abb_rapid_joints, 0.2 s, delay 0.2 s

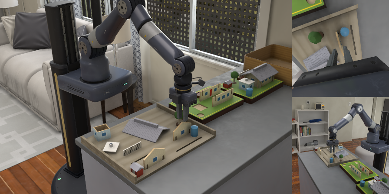R joints 4 56 64 0 60 -85, 621 -40 107, 0 0 -100, 99 -16 0, 22. Torso joints 544. Base. Camera 1328 -1075 822, -59 68 -44, 76 64 -3
MoveAbsJ [4.0,56.5,63.7,-0.2,59.9,-84.9], vmax, fine, tool0;
g_MoveTo 22.1;
Set_torso [544.4];
Set_base [0.0,0.0,0.0];

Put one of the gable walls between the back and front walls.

MoveAbsJ [4.0,58.9,64.0,-0.2,57.3,-84.9], vmax, fine, tool0;
Set_base [0.0,0.1,0.0];
